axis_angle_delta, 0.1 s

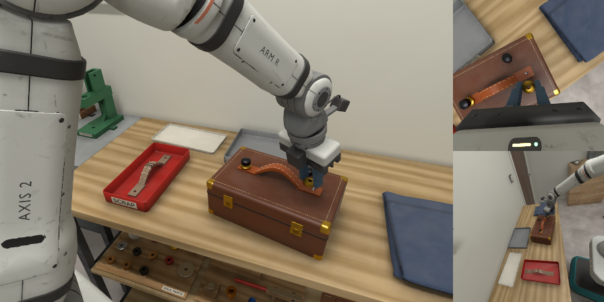R 549 -170 968, 30 -10 -95, -31 -95 0, 26. Camera 58 -292 1355, 68 48 -56, 56 -83 -1

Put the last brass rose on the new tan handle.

position: 2.4 -0.2 0.9; rotation: 0.00 -0.02 1.00 1.6; gripper: 0.0
